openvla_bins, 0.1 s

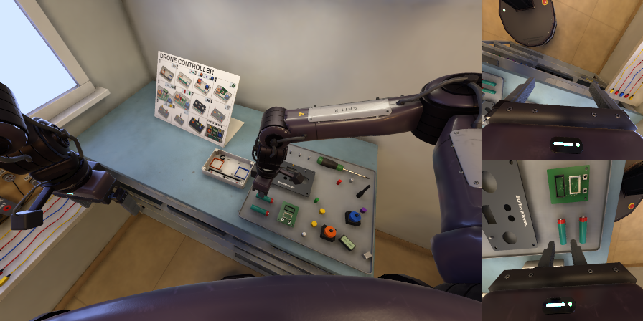R 76 99 648, 0 59 80, -41 73 -54, 30. L -303 104 441, 0 60 80, -99 -12 9, 110. Base. Head -5 53. Camera 647, 0 -60 -80

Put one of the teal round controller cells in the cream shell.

130 131 130 128 128 128 70 128 128 128 128 128 128 255 128 128 128 128 128
